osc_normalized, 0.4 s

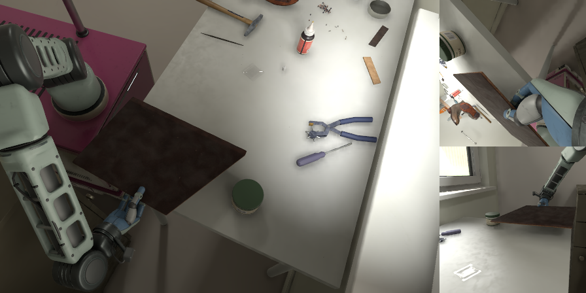R 677 -376 88, 7 97 21, 7 21 -98, 0, tips 13 33 104, 17 46 104, 3 46 105, -10 44 101, -23 49 91. Camera 914 -558 846, -11 43 -90, 95 31 3

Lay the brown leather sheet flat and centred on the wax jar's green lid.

[0.002, 0.021, 0.073, 0.180, -0.032, -0.001, 1.00, 0.000, 0.000, 0.000, 0.000, 0.000, 0.000, 0.000, 0.000, 0.000, 0.000, 0.000, 0.000, 0.000, 0.000, 0.000]
